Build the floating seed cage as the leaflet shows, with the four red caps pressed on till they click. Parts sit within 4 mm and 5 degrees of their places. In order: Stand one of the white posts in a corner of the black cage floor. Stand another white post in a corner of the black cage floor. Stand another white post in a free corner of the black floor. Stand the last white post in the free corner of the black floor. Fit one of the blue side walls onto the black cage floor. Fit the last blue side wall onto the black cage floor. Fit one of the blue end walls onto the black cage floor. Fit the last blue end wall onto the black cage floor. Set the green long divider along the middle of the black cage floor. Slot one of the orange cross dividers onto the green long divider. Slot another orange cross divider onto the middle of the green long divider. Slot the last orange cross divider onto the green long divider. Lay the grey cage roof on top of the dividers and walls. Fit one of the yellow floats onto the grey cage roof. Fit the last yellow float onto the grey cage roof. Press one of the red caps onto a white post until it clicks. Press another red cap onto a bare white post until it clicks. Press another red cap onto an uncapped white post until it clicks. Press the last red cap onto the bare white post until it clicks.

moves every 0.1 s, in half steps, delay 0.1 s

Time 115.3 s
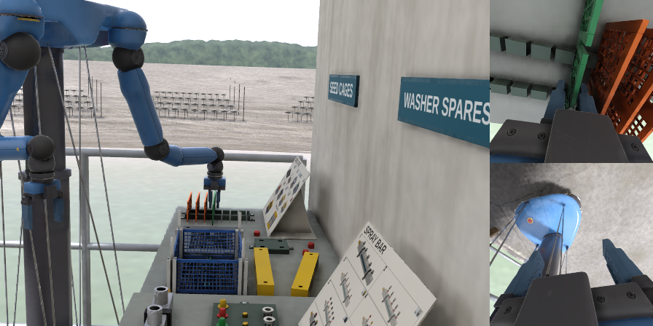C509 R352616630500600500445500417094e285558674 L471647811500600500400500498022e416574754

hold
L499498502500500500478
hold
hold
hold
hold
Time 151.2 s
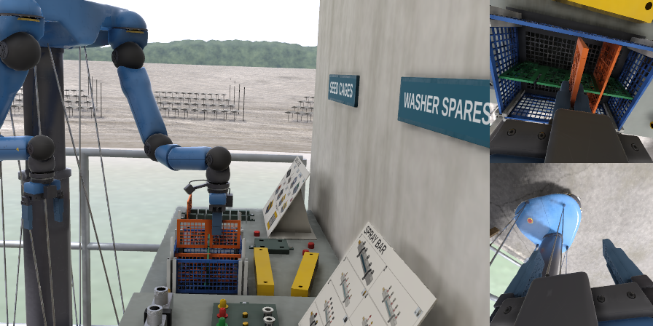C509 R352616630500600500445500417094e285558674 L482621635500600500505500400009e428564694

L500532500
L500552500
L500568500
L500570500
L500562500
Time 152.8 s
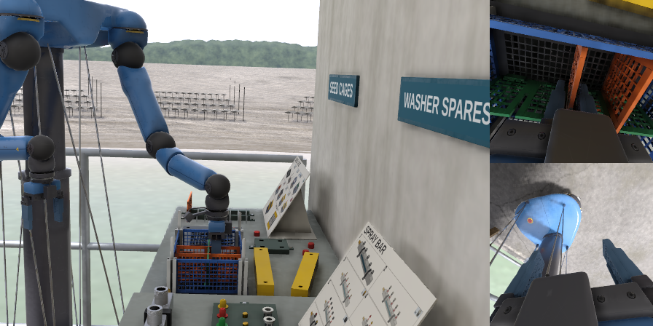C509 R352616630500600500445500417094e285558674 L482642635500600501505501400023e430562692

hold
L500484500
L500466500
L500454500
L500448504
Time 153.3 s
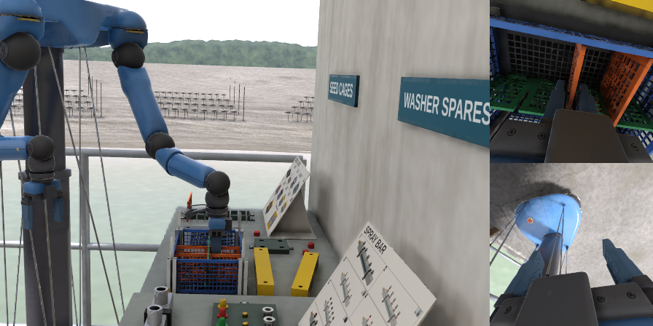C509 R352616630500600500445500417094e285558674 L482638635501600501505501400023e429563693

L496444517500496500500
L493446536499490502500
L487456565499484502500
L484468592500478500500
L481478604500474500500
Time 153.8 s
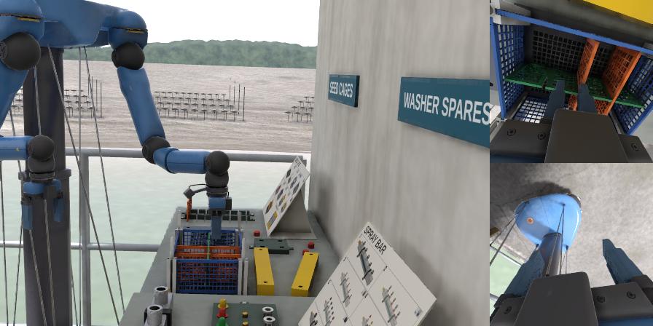C509 R352616630500600500445500417094e285558674 L481624643500600500512500401023e424568701

L482486607502474501500
L480492609502474501500
L479496607502472501500
L480498606502472501500
L482498607500472500500
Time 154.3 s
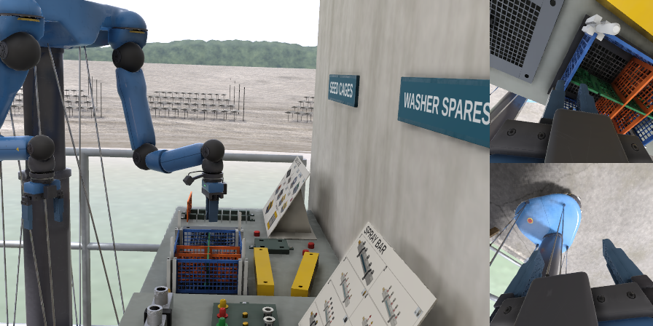C509 R352616630500600500445500417094e285558674 L476620672500600500536500407023e412577719

L482498607500472500500
L479500607502472501500
L479500607502472501500
L480500606502472501500
L483502605503472499500
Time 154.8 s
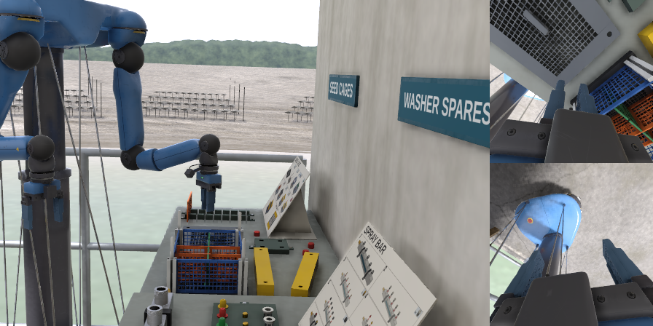C509 R352616630500600500445500417094e285558674 L470619702500600500559500419023e398579730

L482502607501470498500
L480502606500470500500
L479504607502472501500
L479504607502472501500
L477504606503472499500
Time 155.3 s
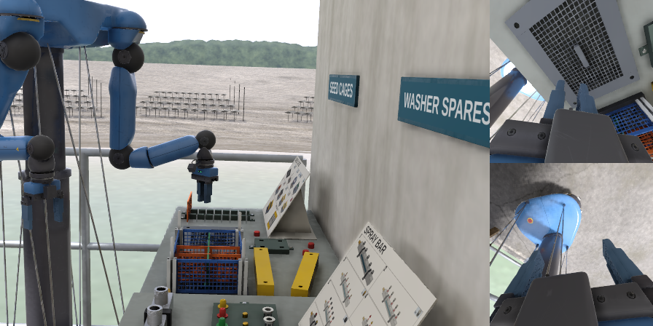C509 R352616630500600500445500417094e285558674 L465620731500600499579500439023e387579732

L475506605503472499500
L474506604502472501500
L471506605502470501500
L468508605500470500500
L465510603500470500500
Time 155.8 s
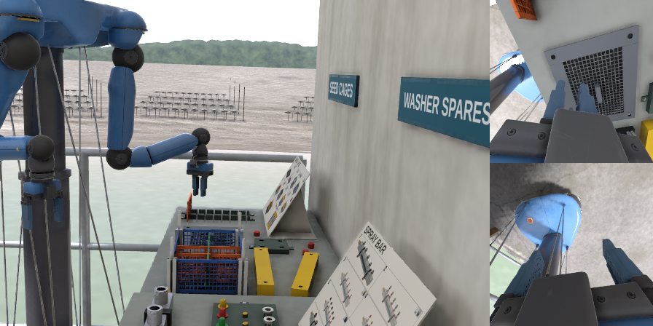C509 R352616630500600500445500417094e285558674 L458621760500600500593500462023e387579728

L465510603502470501500
L464510605502470501500
L463510602503470499500
L469508589503474499500
L475506572502480501500
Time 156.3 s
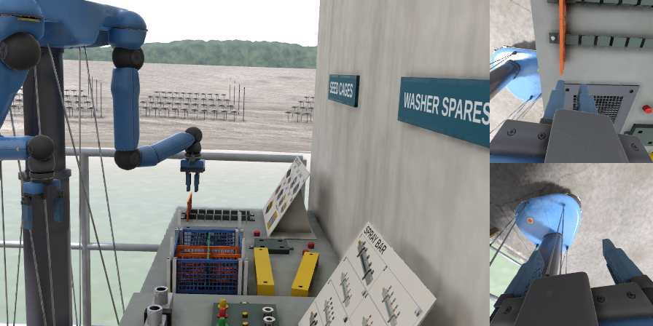C509 R352616630500600500445500417094e285558674 L448623788501600499600499490023e394579731

L484504547502486501500
L492502523502492501500
L496502510
hold
hold
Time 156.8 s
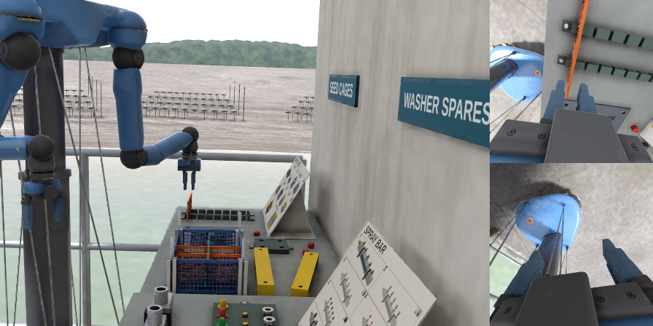C509 R352616630500600500445500417094e285558674 L444624800500600500600500502023e397579736

hold
L500510507
L500522519
L498538532
L497552541
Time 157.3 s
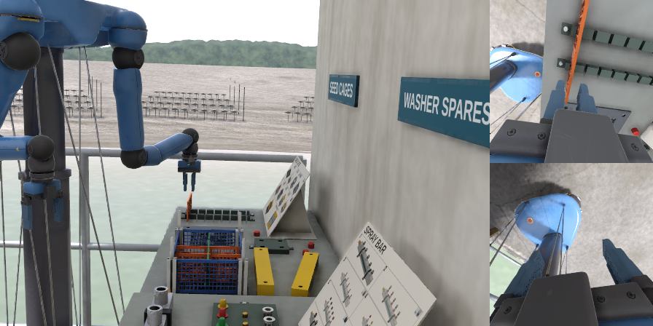C509 R352616630500600500445500417094e285558674 L444627801500600500600500502023e398579737

L500558545
L500556545
L499548539
L498540532
L499526521
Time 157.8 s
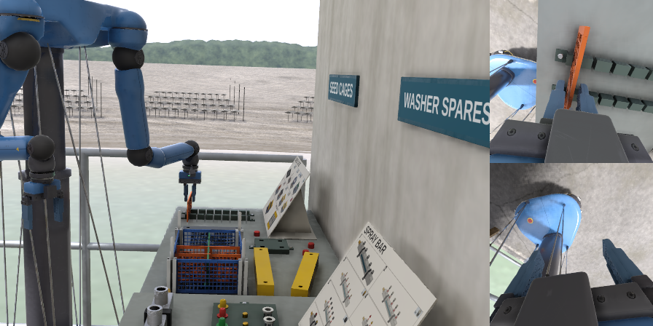C509 R352616630500600500445500417094e285558674 L444642813500600500600500502023e402578745

L500512512
hold
hold
L500500500500500500478
L500500500
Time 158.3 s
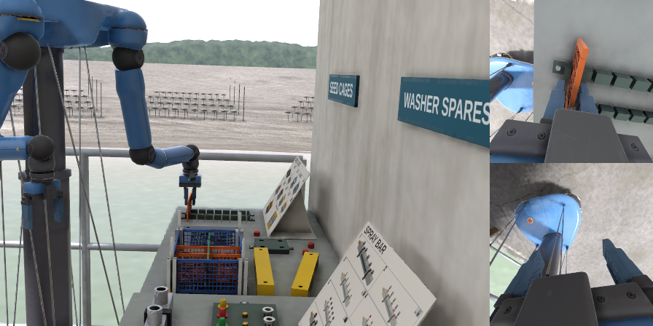C509 R352616630500600500445500417094e285558674 L444646816500600500600500502023e403577748

hold
hold
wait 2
L500498500
L500486500
L500472500
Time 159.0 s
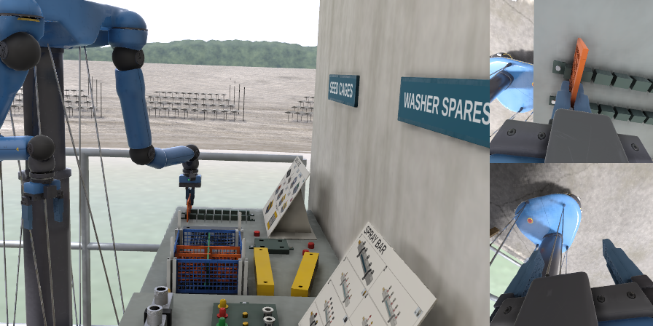C509 R352616630500600500445500417094e285558674 L444646816500600500600500502009e403577748

L498450499
L498436499
L500444500
L500464500
L500482500
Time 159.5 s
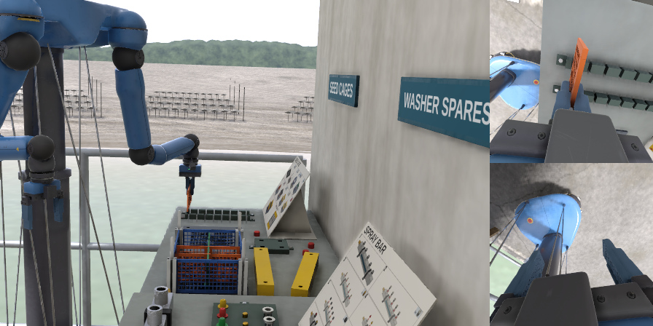C509 R352616630500600500445500417094e285558674 L443633816500600500600500502009e403578747

hold
hold
hold
L505496484500502500500
L513490465500506500500
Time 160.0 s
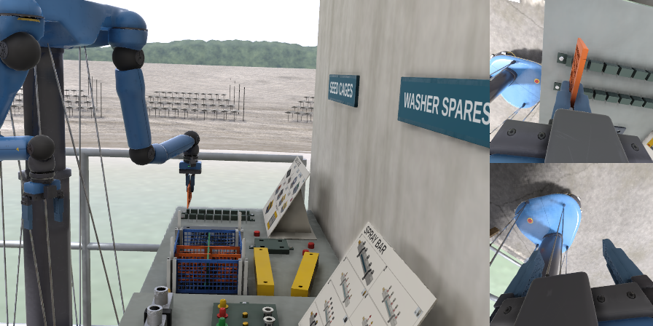C509 R352616630500600500445500417094e285558674 L444630816500600500600500502009e403577747

L524482440500508500500
L533474419500510500500
L538472408500512500500
L538472403498514499500
L539474402498514499500
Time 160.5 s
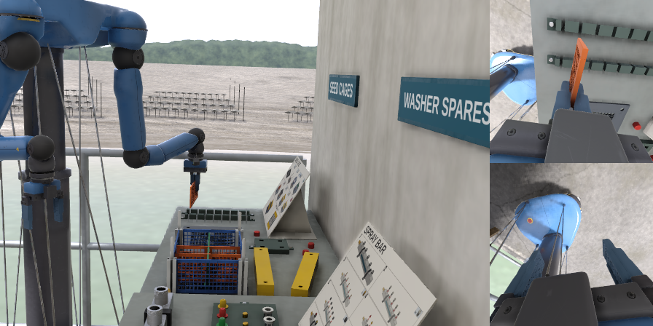C509 R352616630500600500445500417094e285558674 L451624796500600501600500492009e399579738

L539476402498514499500
L539480402498516499500
L539484402497518501500
L539486399499522502500
L539488399500524500500
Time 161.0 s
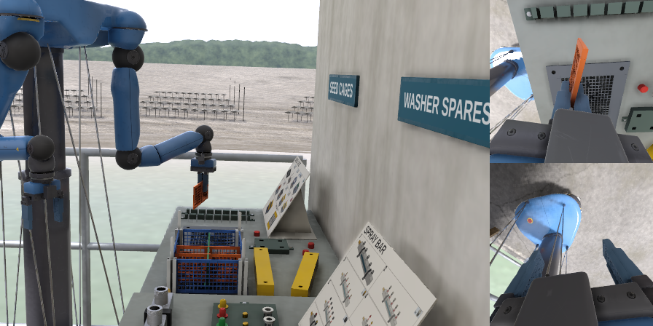C509 R352616630500600500445500417094e285558674 L462619769500600500597500477009e394579732

L537492398498524499500
L537492398498526499500
L535494397498528499500
L535496397498528499500
L535496397497528501500
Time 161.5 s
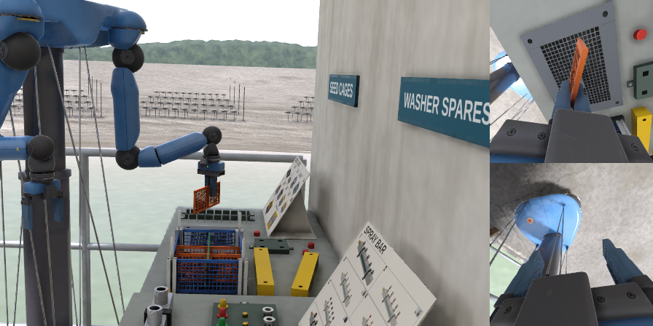C509 R352616630500600500445500417094e285558674 L471617740500600501588500453009e394579732

L534494396497528501500
L532494395498528499500
L529494395498530499500
L527494394499530502500
L526492393499530502500
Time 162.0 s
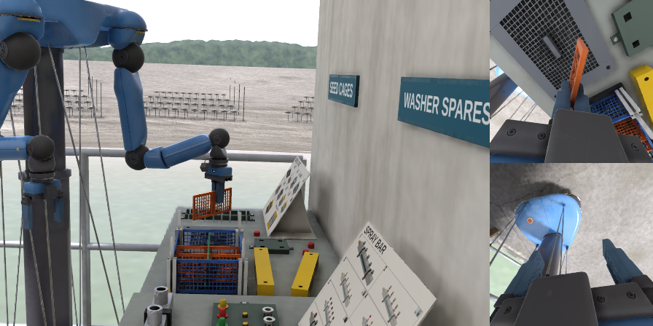C509 R352616630500600500445500417094e285558674 L479615711500600500572500431009e403579730

L521490393498530499500
L512490392498532499500
L500490393500534500500
L486490396500536500500
L473494405497536501500
